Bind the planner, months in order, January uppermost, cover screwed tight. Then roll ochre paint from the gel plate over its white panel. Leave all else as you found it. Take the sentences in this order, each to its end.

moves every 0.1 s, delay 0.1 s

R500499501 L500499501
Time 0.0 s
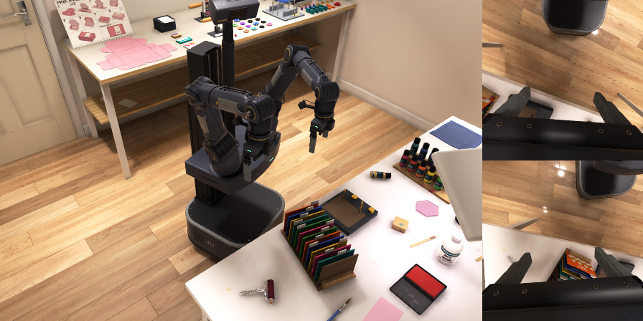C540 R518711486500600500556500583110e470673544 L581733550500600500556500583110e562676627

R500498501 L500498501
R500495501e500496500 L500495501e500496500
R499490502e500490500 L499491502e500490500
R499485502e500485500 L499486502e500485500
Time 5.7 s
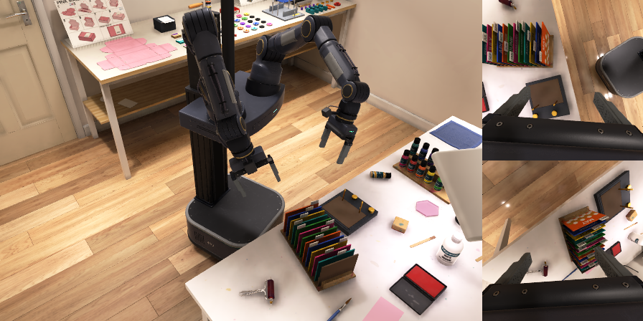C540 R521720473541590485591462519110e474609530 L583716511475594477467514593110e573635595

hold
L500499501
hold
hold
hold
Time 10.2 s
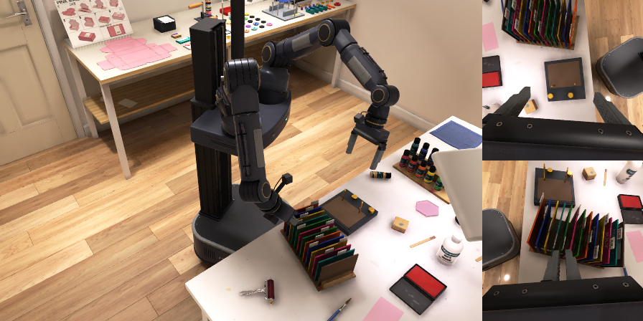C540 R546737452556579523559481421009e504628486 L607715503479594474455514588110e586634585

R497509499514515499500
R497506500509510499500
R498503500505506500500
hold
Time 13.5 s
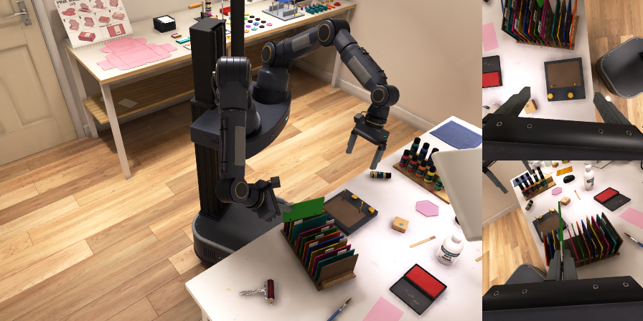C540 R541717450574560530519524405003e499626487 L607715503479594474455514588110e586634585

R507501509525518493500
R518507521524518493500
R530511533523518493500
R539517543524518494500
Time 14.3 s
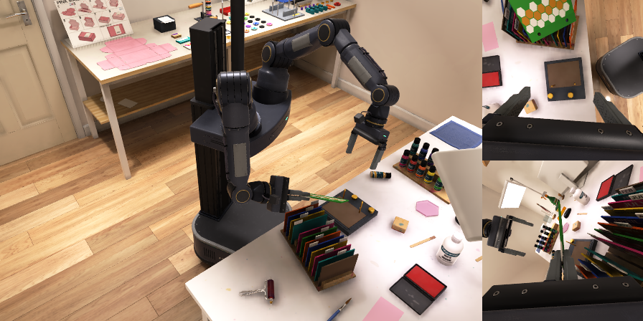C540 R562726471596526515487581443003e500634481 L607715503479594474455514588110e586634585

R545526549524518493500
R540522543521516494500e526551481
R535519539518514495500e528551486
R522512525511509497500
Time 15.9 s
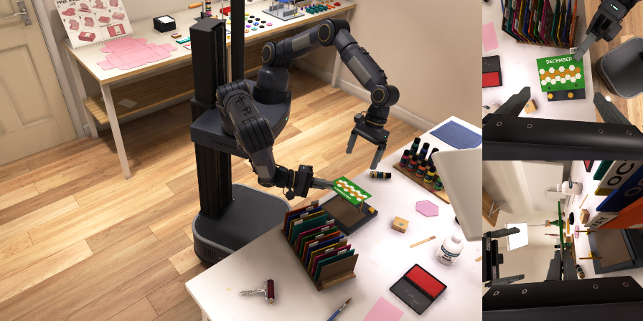C540 R587740498599512490487599490003e514663470 L607715503479594474455514588110e586634585

R501513499
R501517500
R500518501
R499516501
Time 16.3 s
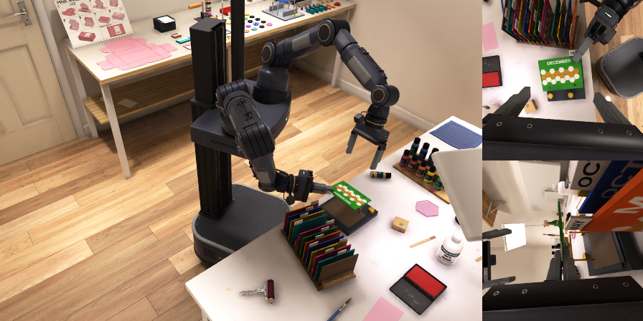C540 R587746497599512490487599490003e515669469 L607715503479594474455514588110e586634585

R499513501
R499508501
R500504501
hold
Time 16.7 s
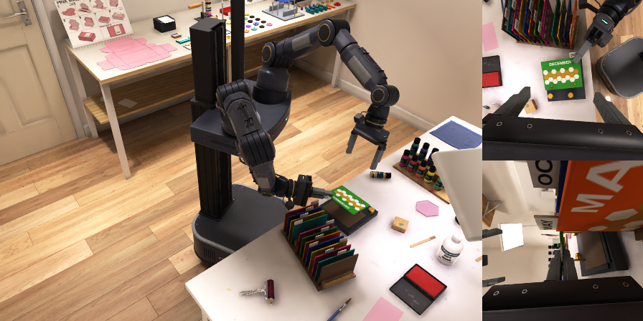C540 R587751497599512490487599490003e516675469 L607715503479594474455514588110e586634585

hold
hold
R499501502
R499504501
R500509501
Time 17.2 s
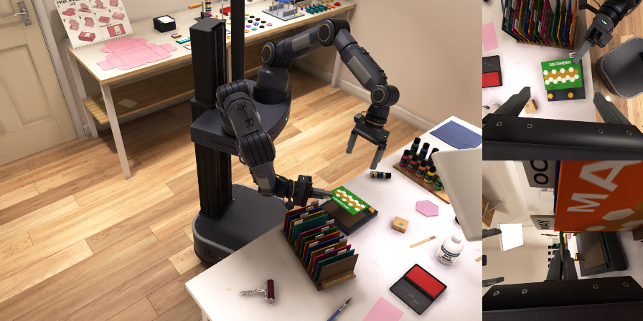C540 R587752497599512490487599490003e516675469 L607715503479594474455514588110e586634585

R500514501
R500517501
R499517501
R499512501
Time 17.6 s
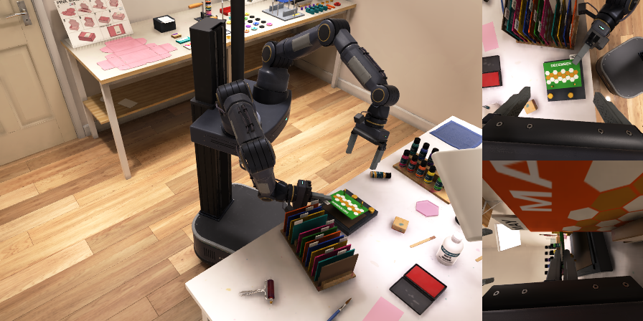C540 R587758497599512490487599490003e516681469 L607715503479594474455514588110e586634585

R499507501500500500510
R500502501500500500507
hold
hold
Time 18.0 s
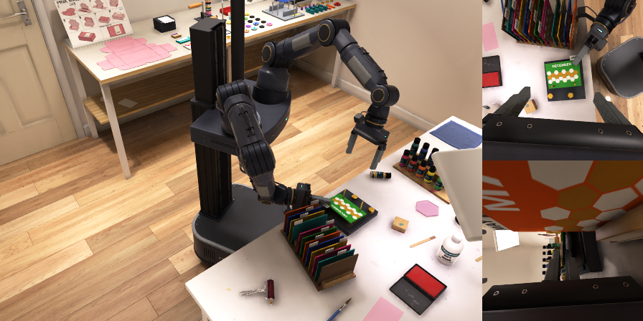C540 R587761497599512490487599490011e516684469 L607715503479594474455514588110e586634585

hold
R497498502
R492498503499501500500
R482497504
R473496505e489499498
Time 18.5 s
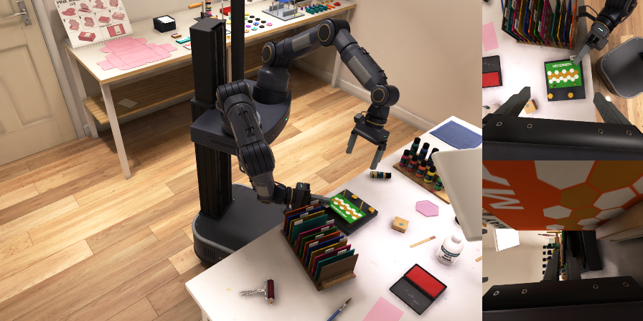C540 R586761497599512490487599489010e516684469 L607715503479594474455514588110e586634585

R467495505
R467495504
R473492502499499500500
R478487499496497501500
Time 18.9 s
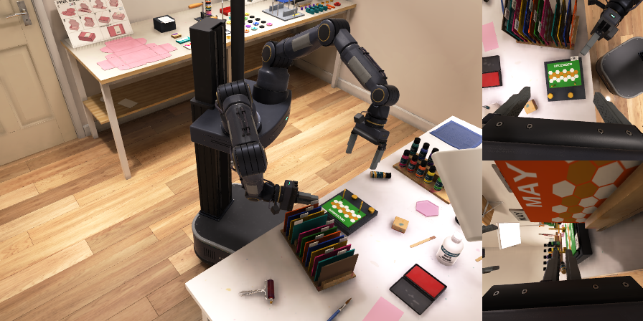C540 R574759499599512489486598489010e510684468 L607715503479594474455514588110e586634585

R481478493490492502500
R480468486485488504500
R480463479480486505500
R481463475478484506500
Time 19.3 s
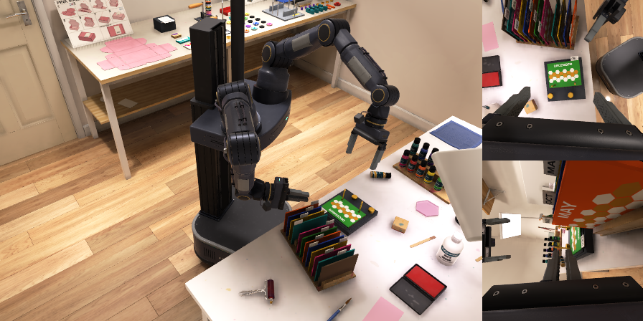C540 R565751495599515497485596476010e506670468 L607715503478594474455514588110e586634585

R484469472478483506500
R486474470477483506500
R489479468477483506500
R491484467477483506500
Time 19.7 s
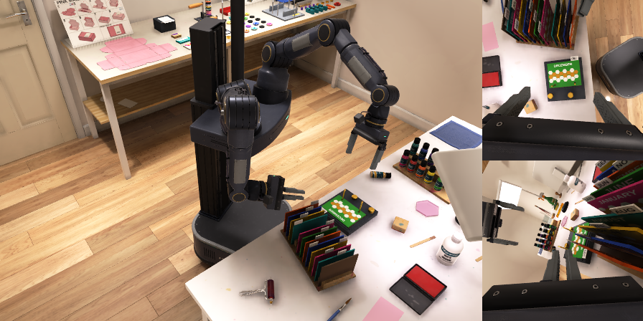C540 R558738484596525514487582444010e505645475 L607715503478594474455514588110e586634585

R494489465477483505500
R495493463477483506500
R496497463477483506500e511496504
R496500464477483506500
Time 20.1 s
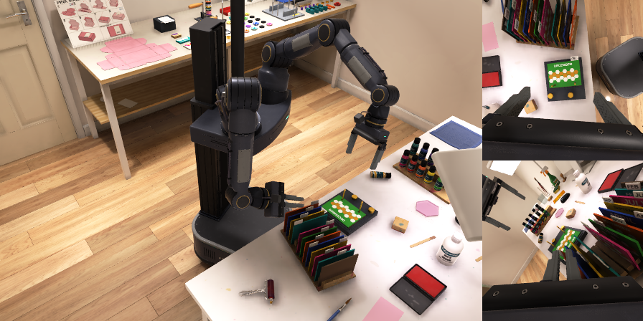C540 R555733469588540526498558419010e506636480 L607715503479594474455514588110e586634585

R496504465477484506500
R496507464477484506500
R495509464477483506500
R494510465478484506500
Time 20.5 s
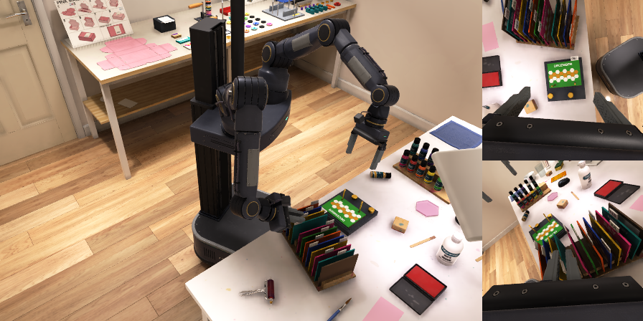C540 R554735453577556530515529406010e510637480 L607715503479594474455514588110e586634585

R493511470480486505500
R493510476483488504500
R495507485489492503500
R497502493494496501500
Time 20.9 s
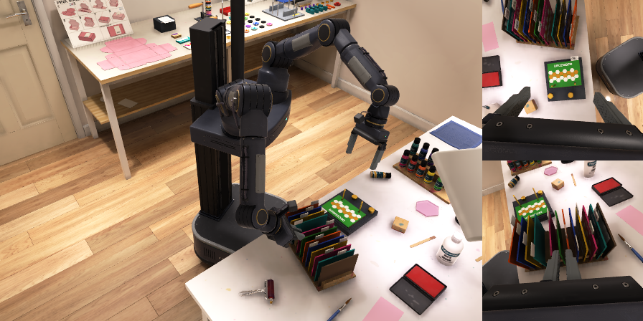C540 R551740440566570528534504406010e513641478 L607715503479594474455514588110e586634585

R499500499
R499499501499500500500
hold
hold
R500500501
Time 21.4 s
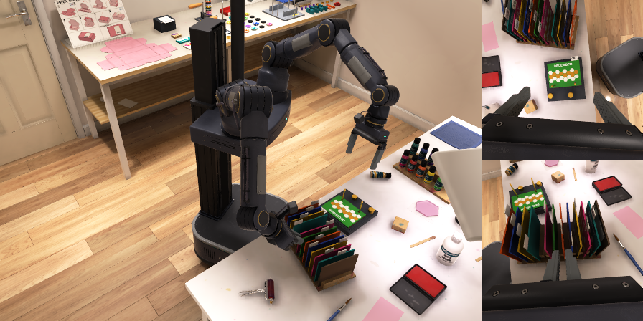C540 R550740438564572526538500407010e513642478 L607715503479594474455514588110e586634585

R502502502
R506507503
R510511505
R514515507
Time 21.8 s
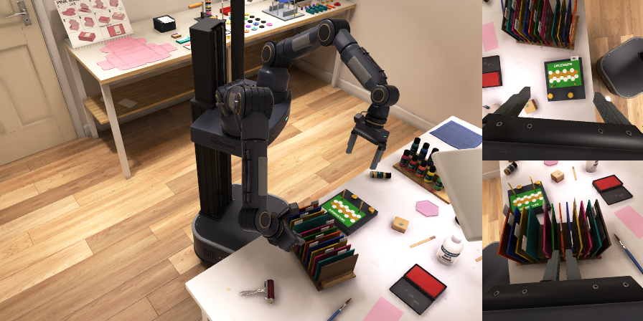C540 R552743439564572526538500407010e514643478 L607715503479594474455514588110e586634585

R517518508
R516517508
R513513506
R508508505
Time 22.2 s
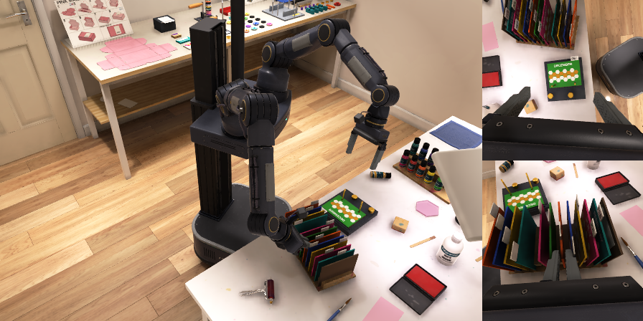C540 R559750441564572526538500407010e517647476 L607715503479594474455514588110e586634585

R504504503
hold
R500499502500500500490
hold
hold
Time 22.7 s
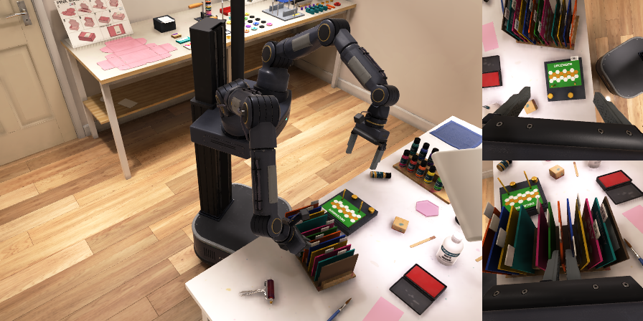C540 R560752442564572526538500407010e518648476 L607715503479594474455514588110e586634585

hold
hold
hold
hold
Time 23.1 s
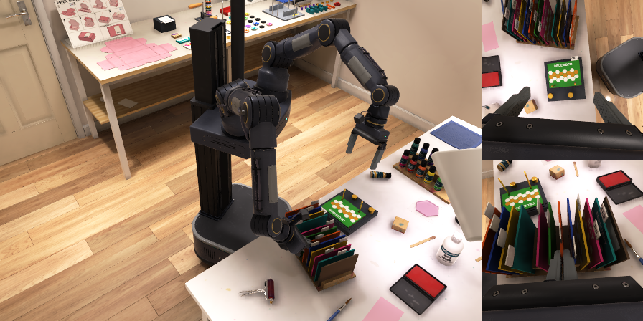C540 R560752442564572526538500407003e518648476 L607715503479594474455514588110e586634585

hold
R499498501
R498495500
R495489499
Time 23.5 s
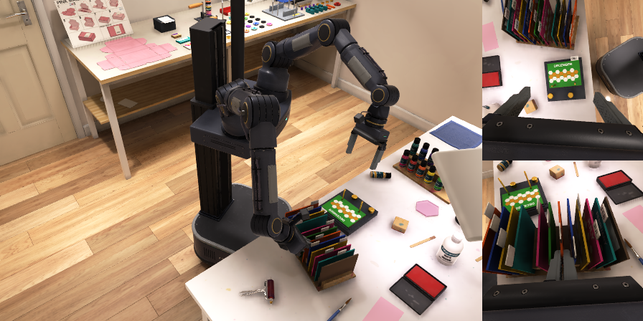C540 R560752442564572526538500407003e518648476 L607715503479594474455514588110e586634585

R490474497
R483459495501500500500
R478445492504503499500
R476440492509507498500e486477511
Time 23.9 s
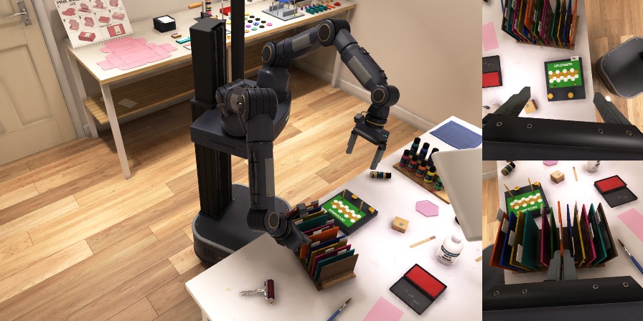C540 R556742440564572526538500407003e516642478 L607715503478594474455514588110e586634585

R479441495515512496500
R486451502521515494500
R501470514524517493500
R515489526524518493500
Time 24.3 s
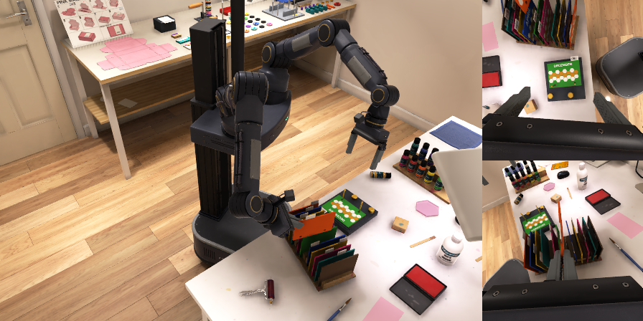C540 R548720438572563529524517404003e509633482 L607715503478594474455514588110e586634585

R526504537524518493500
R529510542524518493500
R530513544524518493500
R529513545524518493500
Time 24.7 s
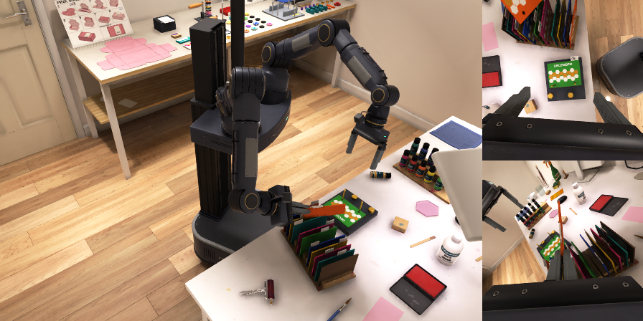C540 R557719451585545528503548412003e508631484 L607715503478594474455514588110e586634585

R529514546524518494500
R528515545524517494500
R527516545524517493500e512518489
R527518546524518493500
